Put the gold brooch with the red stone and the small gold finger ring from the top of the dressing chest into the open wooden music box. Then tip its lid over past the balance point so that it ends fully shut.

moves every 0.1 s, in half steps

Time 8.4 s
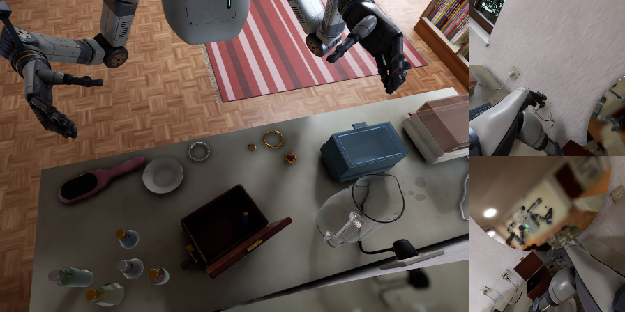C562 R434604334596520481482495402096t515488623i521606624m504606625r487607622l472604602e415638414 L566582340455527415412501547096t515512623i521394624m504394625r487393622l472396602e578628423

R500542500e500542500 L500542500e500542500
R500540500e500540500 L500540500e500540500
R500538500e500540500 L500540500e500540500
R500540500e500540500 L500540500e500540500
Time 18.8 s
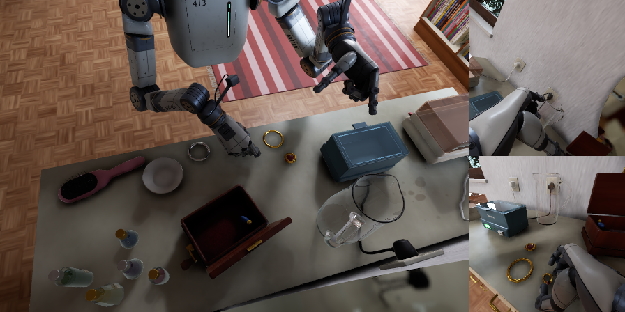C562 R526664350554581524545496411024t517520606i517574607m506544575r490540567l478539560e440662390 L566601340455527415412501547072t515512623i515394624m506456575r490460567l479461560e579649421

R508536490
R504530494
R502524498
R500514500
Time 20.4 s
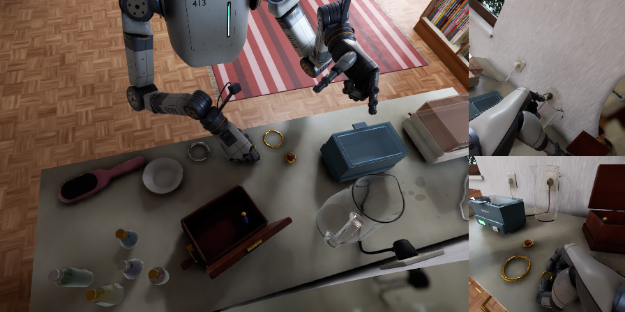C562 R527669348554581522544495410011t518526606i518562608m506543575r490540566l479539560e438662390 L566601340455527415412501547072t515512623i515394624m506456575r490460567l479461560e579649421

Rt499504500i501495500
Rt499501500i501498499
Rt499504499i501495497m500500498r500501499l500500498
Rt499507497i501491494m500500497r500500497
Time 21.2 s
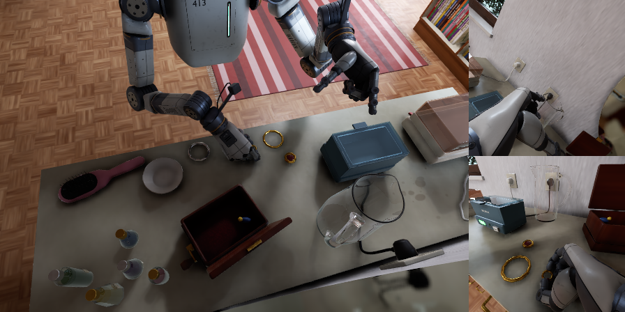C562 R527669348554581523544495411010t519528607i518563609m506544569r490540561l480540555e438662390 L566601340455527415412501547072t515512623i515394624m506456575r490460567l479461560e579649421

hold
Rm500500497r500500497l500500498
R498510502
R498504502m500500497r500501497l500500498
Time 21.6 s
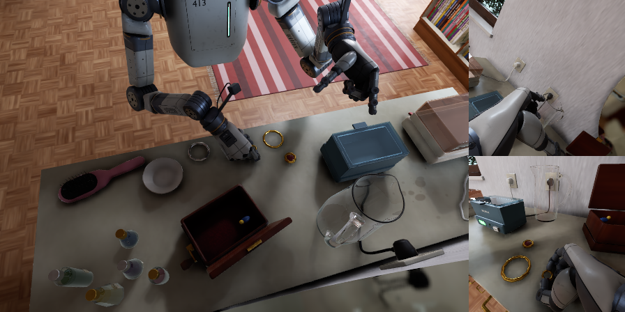C562 R527669348554581523544495411010t519529607i518563609m506544566r491540559l479540553e438662390 L566601340455527415412501547072t515512623i515394624m506456575r490460567l479461560e579649421

R498496502
R498476498502506502500t498507496m500501497l500501499
R498454492500510506500t498505497i502491495r499501499l500501499
R491438474500518512500t498502498i501494497e525476447
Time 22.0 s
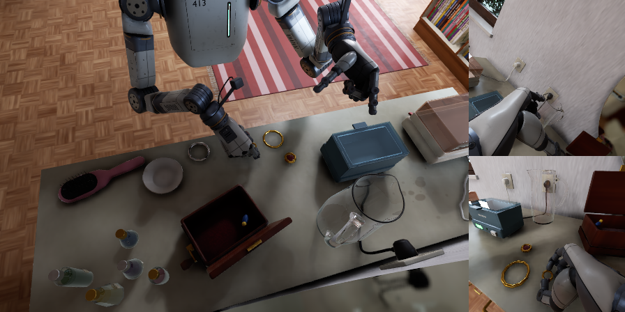C562 R526662347552583521540498408010t518529607i518563609m506545563r490541557l479541552e440661387 L566601340455527415412501547072t515512623i515394624m506456575r490460567l479461560e579649421

R481430451498526516500r499502499l500501499e522458421
R474430435498528518500i501493496e509438406
R472432427499530520500e501420398
R470438421499530520500t500502498i501494497e495408406
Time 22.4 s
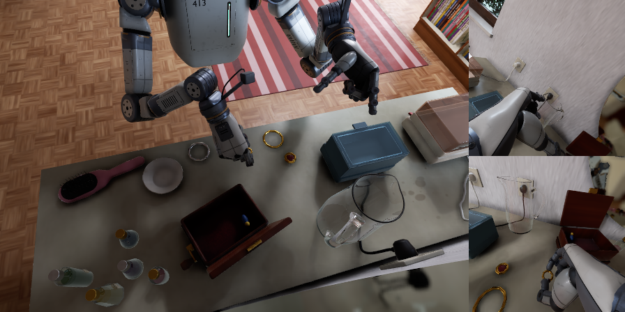C562 R521648332543590509519501402010t517528607i518562608m506545563r490543556l478542551e443649369 L566601340455527415412501547072t515512623i515394624m506456575r490460567l479461560e579649421

R470446417499530520500e494404420
R472458413497530520500e494404436
R471468407497532520500m500500501l500500501e497404446
R475484407499530520500e503412460
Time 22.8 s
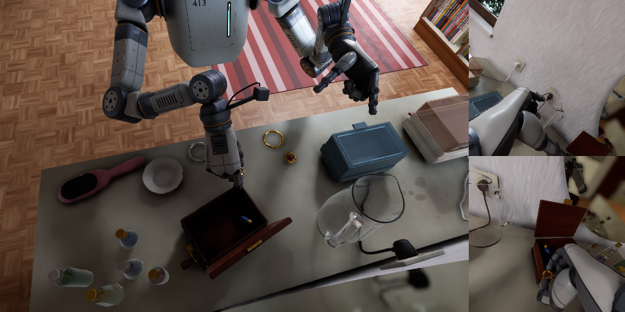C562 R514641312529596499496500400010t518528607i518562608m506545563r490543556l478542551e442628354 L566601340455527415412501547072t515512623i515394624m506456575r490460567l479461560e579649421

R477498405499530520500e513416468
R479514407497530520500t499504498i501493497e525436479
R484526412496530518500t500505497i502492496m500500499l500500499e538450487
R488542430496522514500i502491496e534470493
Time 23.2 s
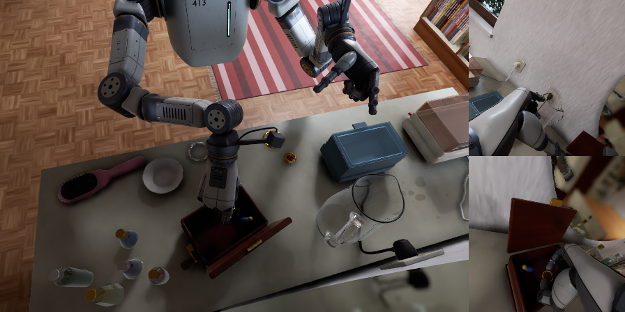C562 R510644292514599493474497403010t518528607i518562609m506545563r490543556l478542551e447613349 L566601340455527415412501547072t515512623i515394624m506456575r490460567l479461560e579649422

R493558458496510508500t500507496i502490495e520506501
R498564482498502502500
R502560496
R502546500t500504497i501492497
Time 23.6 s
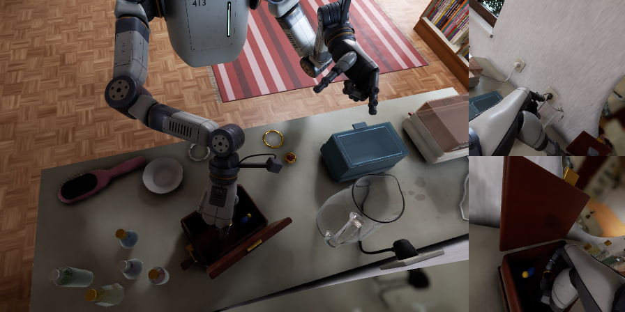C562 R509657289512599492472496404010t518528607i518562609m506545563r490543556l478542551e449616349 L566601340455527415412501547072t515512623i515394624m506456575r490460567l479461560e579649422

R502532502t500502497i501494497
R500518500e498500500
hold
R500500500t499502498m500500501l501500501
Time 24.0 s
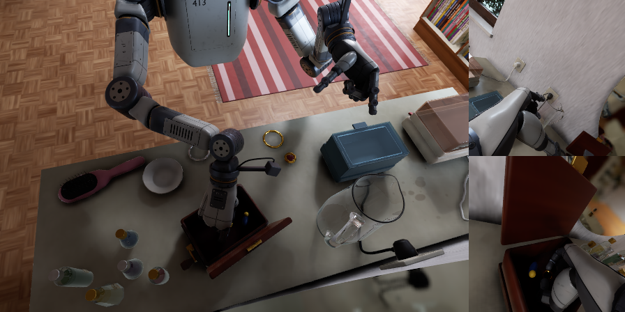C562 R509660289512599492472496404010t518528606i518563609m506545563r490543556l478542551e449617350 L566601340455527415412501547072t515512623i515394624m506456575r490460567l479461560e579649422

hold
hold
R500502500
R500504500t499502499
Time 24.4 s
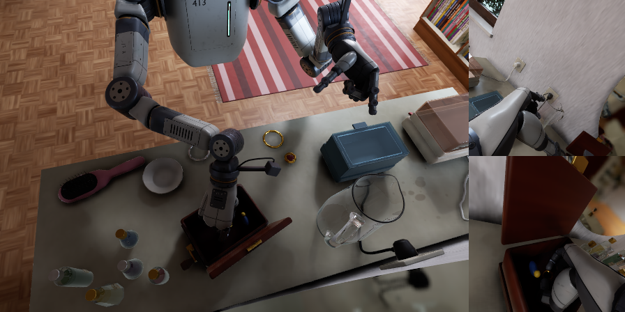C562 R509660289512599492472496404010t518528606i518563609m506545564r489543556l478542551e449617350 L566601340455527415412501547072t515512623i515394624m506456575r490460567l479461560e579649422

R500504500t500501499i500497499
Rt500499500i500501500
Rt500497500i500503500
Rt500495500i500505500
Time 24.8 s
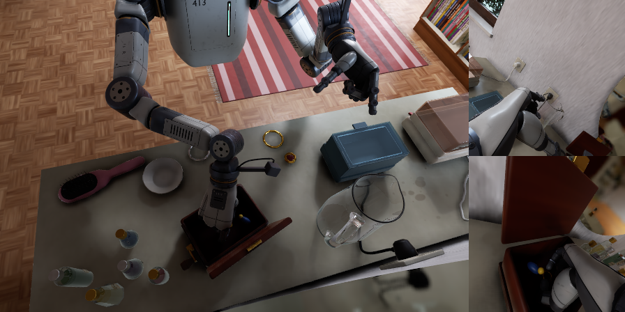C562 R509661289512599492472496404013t518526606i518564608m506545564r489543556l478542551e449617350 L566601340455527415412500547072t515512623i515394624m506456575r490460567l479461560e579649422

Rt499497500i499507500m500499502r500499502l500499501
Rt499499500i499504500m500499505l500498503
Rt499501500i499502499m500499507r500498506l501498505
Rm500500506r500499504l500499504
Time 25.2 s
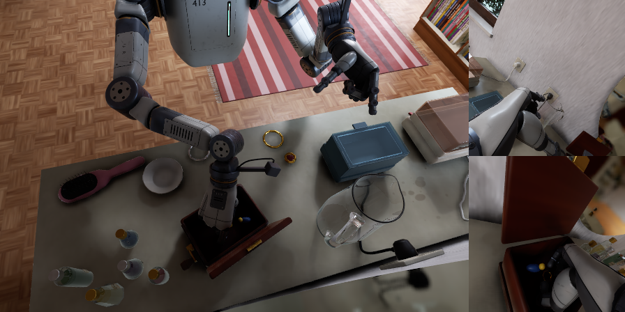C562 R509661289512599492472496404017t517524606i517569608m506543570r490541561l478540555e449617350 L566601340455527415412501547072t515512623i515394624m506456575r490460567l479461560e579649422

Rm500500505l500500503
Rr500500502
Rm500500502l501500502
Rr500500502
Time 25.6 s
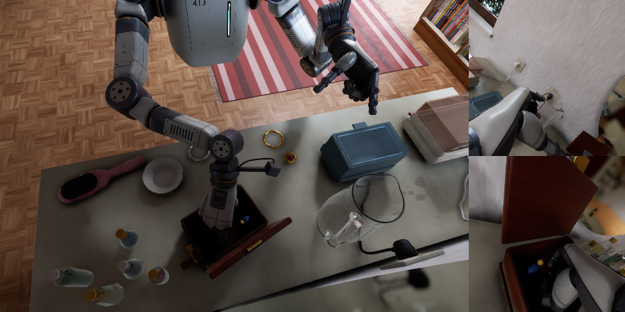C562 R509661289512599492472496404017t517525606i517569608m506543574r490541563l478540558e449617350 L566601340455527415412501547072t515512623i515394624m506456575r490460567l479461560e579649422

Rr500500502
R500490500l501500501 L498508494504498498500t500490502i500510502
R500466500r500500502 L489524480510494496500t500488501i500511501
R494440502500498500500t498490502i498510502r500499501l500499501 L481544467518488494500t500487501i500513500
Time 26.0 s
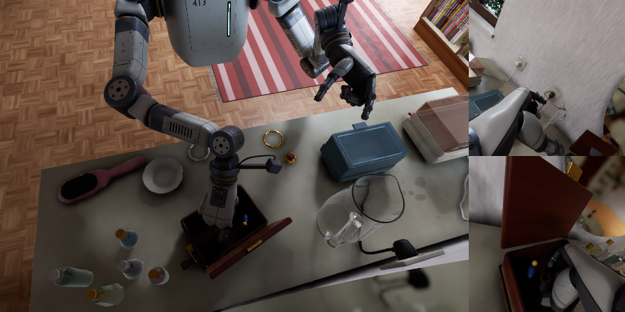C562 R509656289512599492473496404017t517524607i517570608m506543574r490541566l479540559e449616349 L565605337458532415410500544056t515502625i515405625m506456575r490460567l479461560e578649420

R484420508502494498500t498485510i498519515 L473562455524484491500t500491497i500512492
R465422519502488494500t499483516i499519517 L469574453528482491500t500490491i500513484
R439436530502482490500t501488514i500511511 L465584459530482489500t500488484i500509485
R419456538504480490500t502494507 L465586473530482489500t501488493i500503502m500500499r500500499l500500499
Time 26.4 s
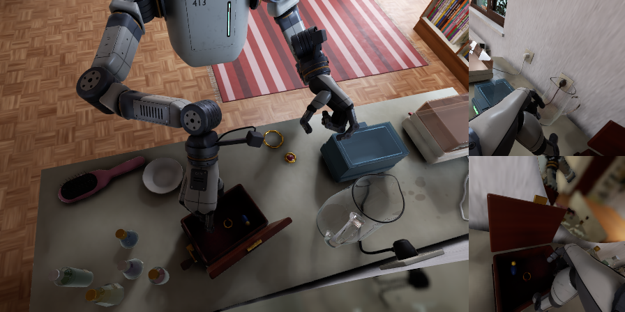C562 R499641293518598494482498402047t516505623i515591625m506543574r490540566l478539560e437610349 L559622328472551419405498532033t516487613i515421610m506456574r490460566l479461560e573649412

R413462542504480490500t501498502 L468590487530482489500t499500497i500501498m500500499l501500500e471510479
R411462542504478490500t499499500 L468594501528482491500t499499498i500503498l501500500e474514491
R415458540506472488500t498498500 L472592519526482491500t500491495i501510493m500500498r500499498l500500498e474518503
R415452540506468486500 L473590535528482491500t500500496i500499497m500500501r500499500l499500500e474520511
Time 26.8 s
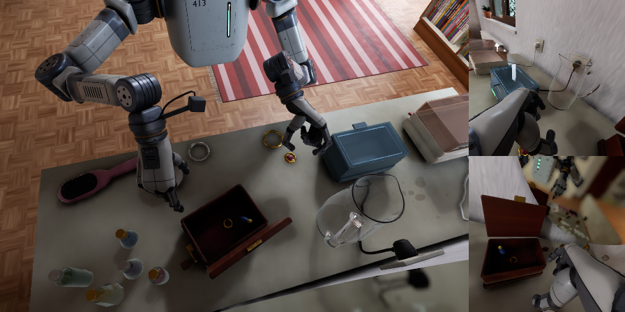C562 R481632302527596501500501400049t515503624i515591625m506543574r490540566l478539560e414609357 L553642330487568428402500518024t515480610i516427609m506456573r490460565l479461558e567653410

R417450540506468486500 L477584545528484491500t500499500i500501499m500501500
R425454536506472486500 L479574547524486491500t500505498i499494500m500500501r500500501l500500501
R441462528504478488500 L485558540520488493500
R460476517502486494500 L491538526514492496500e480514511
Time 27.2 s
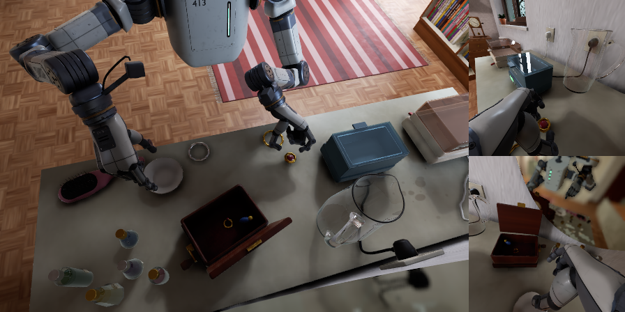C562 R467623309534593510519503402049t515503624i515591625m506543574r490540566l478539560e398606368 L550657340497580440400503508031t515485608i516421608m506456574r490460566l478461559e562657414

R482490506502492498500 L496518512e486508506
hold
hold
hold
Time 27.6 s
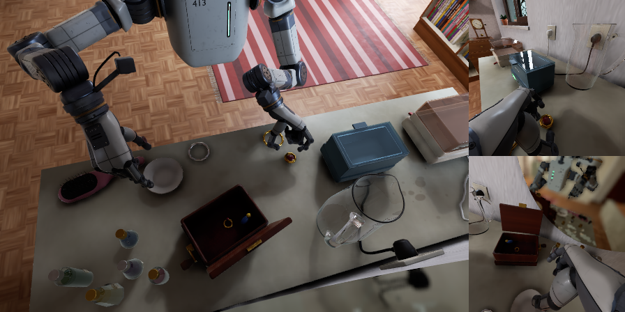C562 R465622310535593511521504402049t515503624i515591625m506543574r490540566l478539560e397605370 L549658341498581441400503508031t515485607i516421608m506456574r490460566l478461559e561658415

hold
hold
R500502500
hold
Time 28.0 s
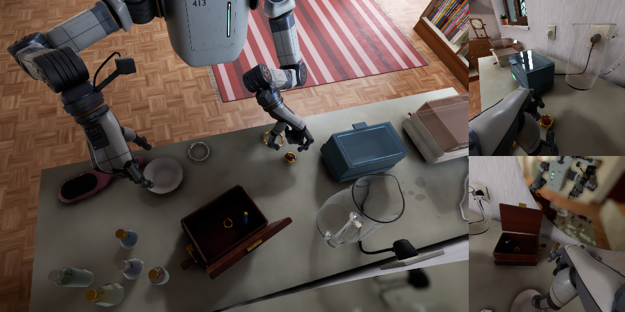C562 R465622310534593511521504402049t515503624i515591625m506543574r490540566l478539560e397605369 L549658341498581441400503508031t515485607i516421608m506456574r490460566l478461559e561658415

hold
hold
hold
hold
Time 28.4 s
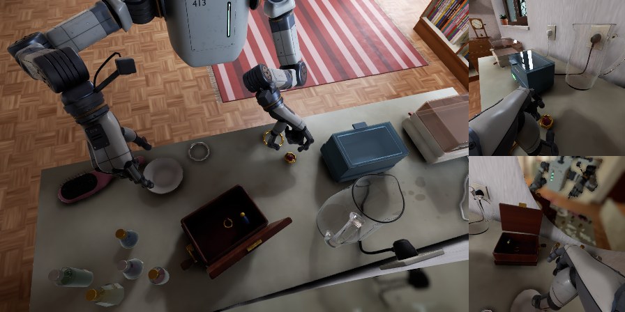C562 R465622310534593511521504402049t515503624i515591625m506543574r490540566l478539560e397605370 L549658341498581441400503508031t515485607i516421608m506456574r490460566l478461559e561658415

hold
hold
hold
hold
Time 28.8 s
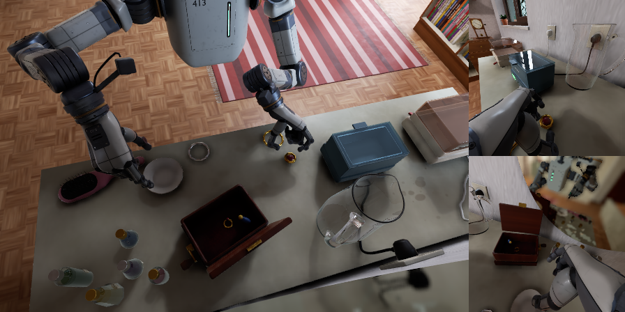C562 R465622310534593511521504402049t515503624i515591625m506543574r490540566l478539560e397605370 L549658341498581441400503508031t515485607i516421608m506456574r490460566l478461559e561658415

hold
hold
hold
hold
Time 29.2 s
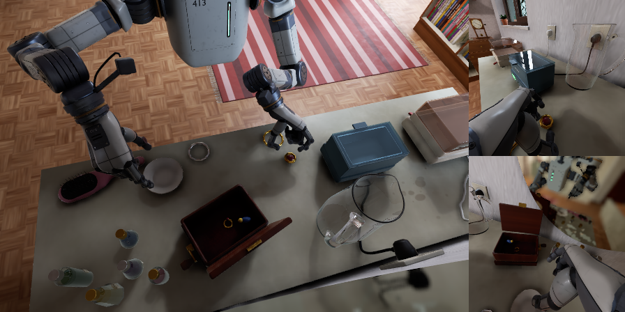C562 R465622310534593511521504402049t515503624i515591625m506543574r490540566l478539560e397605370 L549658341498581441400503508031t515485607i516421608m506456574r490460566l478461559e561658415

hold
hold
hold
hold
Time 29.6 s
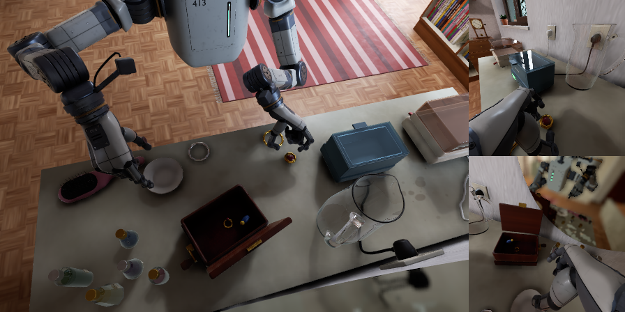C562 R465622310534593511521504402049t515503624i515591625m506543574r490540566l478539560e397605370 L549658341498581441400503508031t515485607i516421608m506456574r490460566l478461559e561658415

hold
hold
hold
hold
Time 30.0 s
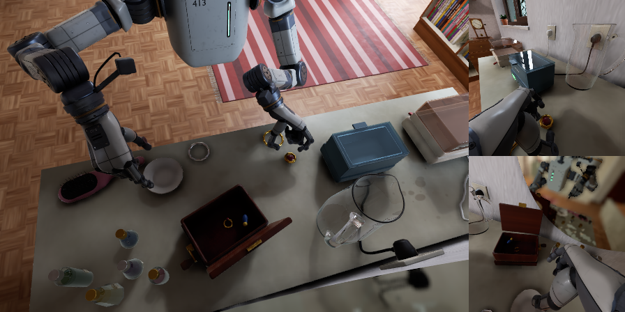C562 R465622310534593511521504402049t515503624i515591625m506543574r490540566l478539560e397605370 L549658341498581441400503508031t515485607i516421608m506456574r490460566l478461559e561658415

hold
hold
hold
hold
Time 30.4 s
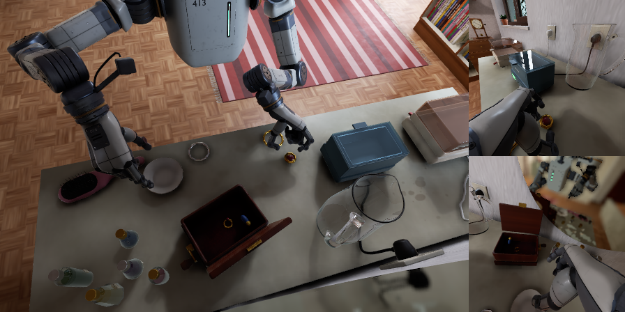C562 R465622310534593511521504402049t515503624i515591625m506543574r490540566l478539560e397605370 L549658341498581441400503508031t515485607i516421608m506456574r490460566l478461559e561658415

hold
hold
hold
hold
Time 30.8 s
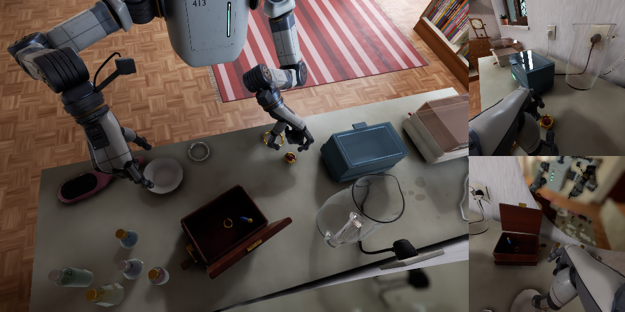C562 R465622310534593511521504402049t515503624i515591625m506543574r490540566l478539560e397605370 L549658341498581441400503508031t515485607i516421608m506456574r490460566l478461559e561658415

hold
hold
hold
hold
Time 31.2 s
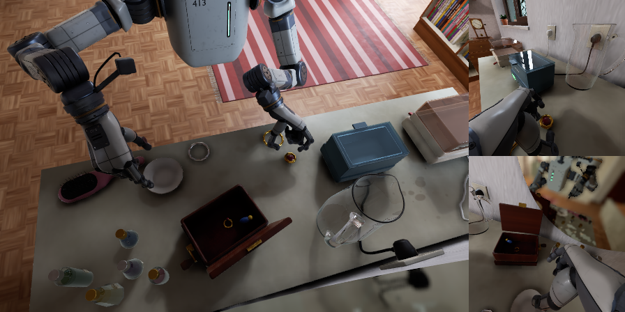C562 R465622310534593511521504402049t515503624i515591625m506543574r490540566l478539560e397605370 L549658341498581441400503508031t515485607i516421608m506456574r490460566l478461559e561658415

hold
hold
hold
hold
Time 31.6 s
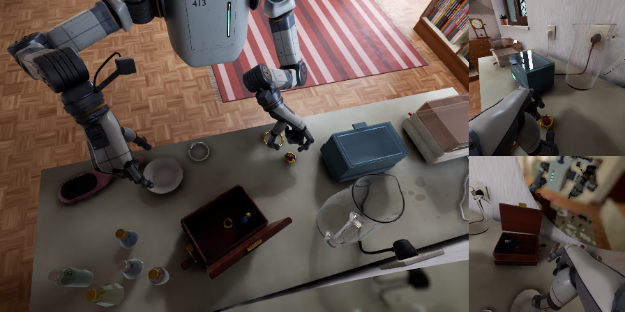C562 R465622310534593511521504402049t515503624i515591625m506543574r490540566l478539560e397605370 L549658341498581441400503508031t515485607i516421608m506456574r490460566l478461559e561658415

hold
hold
hold
hold
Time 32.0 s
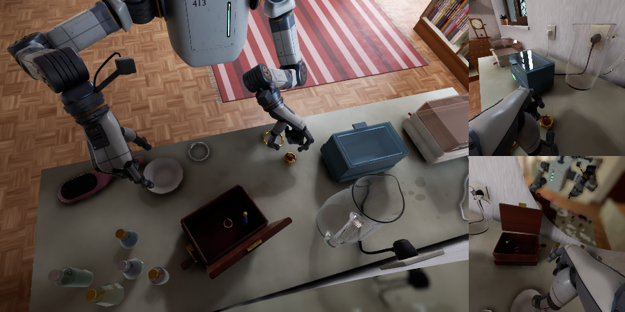C562 R465622310534593511521504402049t515503624i515591625m506543574r490540566l478539560e397605370 L549658341498581441400503508031t515485607i516421608m506456574r490460566l478461559e561658415

hold
hold
hold
hold
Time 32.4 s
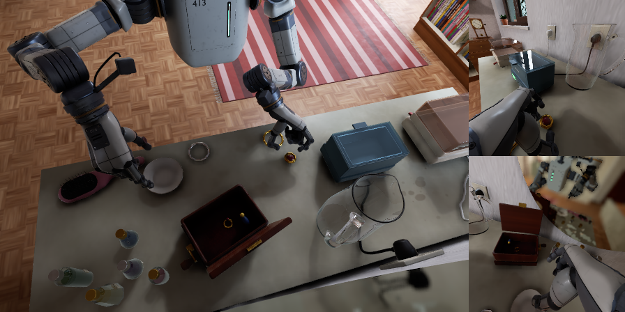C562 R465622310534593511521504402049t515503624i515591625m506543574r490540566l478539560e397605370 L549658341498581441400503508031t515485607i516421608m506456574r490460566l478461559e561658415

hold
hold
hold
hold
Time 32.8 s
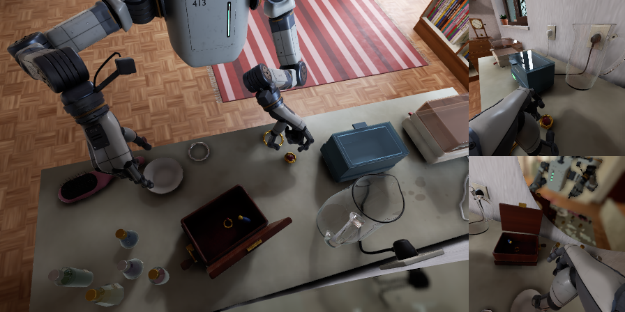C562 R465622310534593511521504402049t515503624i515591625m506543574r490540566l478539560e397605370 L549658341498581441400503508031t515485607i516421608m506456574r490460566l478461559e561658415

hold
hold
L512520494500494500500e490508512
L522540489500490500500e483516522
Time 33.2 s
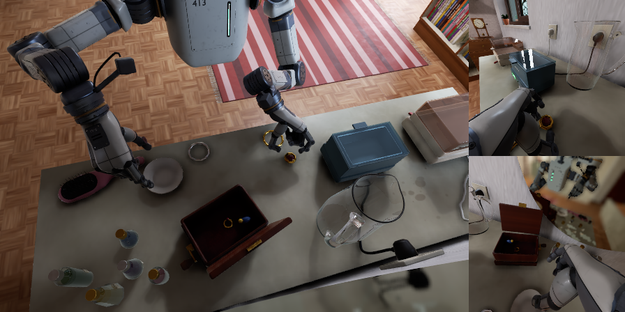C562 R465622310535593511521504402049t515503624i515591625m506543574r490540566l478539560e397605370 L551661340500581441400503505031t515485607i516421608m506456574r490460566l478461559e560658416

L520544491e489514524
L512536496500496500500
L506528500
R500500498 L502522500
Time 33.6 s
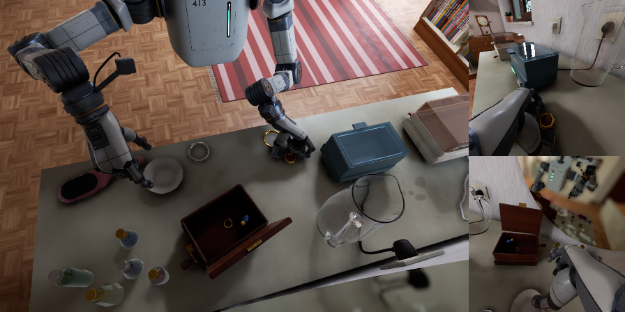C562 R465622310534593511521504402049t515503624i515591625m506543574r490540566l478539560e397605370 L553668339501580440400503502031t516485607i516421608m506456574r490460566l478461559e558661420

L500512500
hold
L500510500
hold
